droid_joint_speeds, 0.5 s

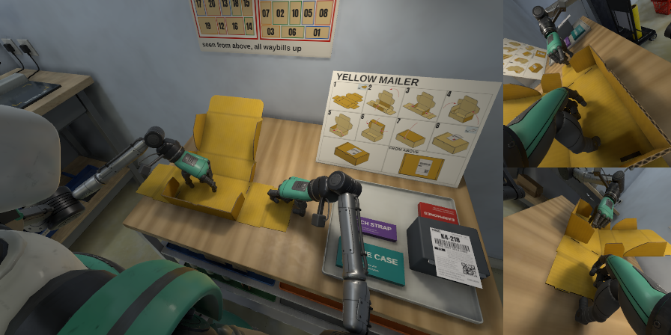R joints 27 46 -13 95 92 -81 -67, 481 -236 782, 3 19 -98, 17 97 19, 29, tips 16 16 107, 16 77 107, 6 44 74, -10 40 66, -22 39 60. L joints 44 29 -37 104 68 -83 -41, 468 45 796, 2 1 -100, -7 100 1, 45, tips 14 -7 123, 15 -90 124, 6 -44 74, -10 -40 66, -21 -39 59. Torso joints 190. Base. Camera 102 -326 1392, 61 30 -73, 35 -93 -9

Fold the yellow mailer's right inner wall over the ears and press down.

[0.01, -0.03, -0.03, 0.03, -0.03, 0.02, 0.05, 0.69, 0.000, 0.000, 0.000, 0.000, 0.000, 0.000, 0.000, 0.000, 0.000, 0.000, 0.000, 0.000, 0.000, 0.000, 0.000, 0.00, 0.00, 0.00, 0.00, 0.00, 0.00, 0.00, 0.69, 0.000, 0.000, 0.000, 0.000, 0.000, 0.000, 0.000, 0.000, 0.000, 0.000, 0.000, 0.000, 0.000, 0.000, 0.000, 0.000, 0.000, 0.000, 0.000]
